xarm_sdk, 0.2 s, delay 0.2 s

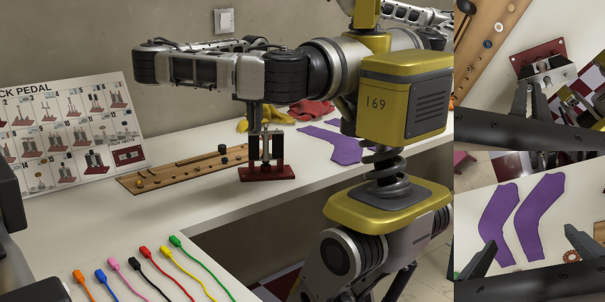R 300 -291 1053, 0 0 -100, 0 100 0, 110. L 321 81 964, 0 0 -100, -89 -45 0, 9. Base. Camera -619 805 1347, 78 -52 -36, -57 -82 -3
right.set_servo_cartesian([299.7, -291.0, 1052.5, 180.0, 0.0, 180.0])
right.set_gripper_position(850)
left.set_servo_cartesian([321.2, 81.1, 964.1, 179.8, 0.3, -63.2])
left.set_gripper_position(70)
base.move(0.0, 0.0, 0.0)

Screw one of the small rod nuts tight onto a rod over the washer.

right.set_servo_cartesian([299.5, -291.0, 1052.3, 180.0, 0.0, 180.0])
left.set_servo_cartesian([321.3, 81.1, 964.1, 179.9, 0.3, -57.6])
left.set_gripper_position(186)
base.move(0.1, 0.0, 0.0)
